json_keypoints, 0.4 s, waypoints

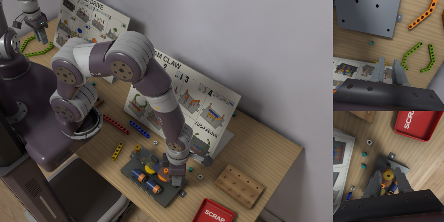R 167 -488 98, 0 -1 -100, -81 -59 0, 37. L 287 371 137, 0 0 -100, -1 100 0, 23. Base. Camera -230 -769 1029, 49 40 -78, 64 -77 0
{"right": {"points": [166.6, -486.8, 217.9, 190.3, -470.7, 97.9, 143.8, -504.4, 98.0]}, "left": {"points": [287.1, 371.7, 257.1, 286.7, 392.9, 137.0, 287.0, 349.7, 137.2]}, "base": [0.0, 0.0, 0.000]}

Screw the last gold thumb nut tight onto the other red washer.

{"right": {"points": [166.2, -486.3, 216.3, 184.1, -467.3, 96.3, 149.1, -506.3, 96.3]}, "left": {"points": [287.1, 371.8, 257.0, 286.8, 392.8, 136.9, 287.1, 349.6, 137.1]}}
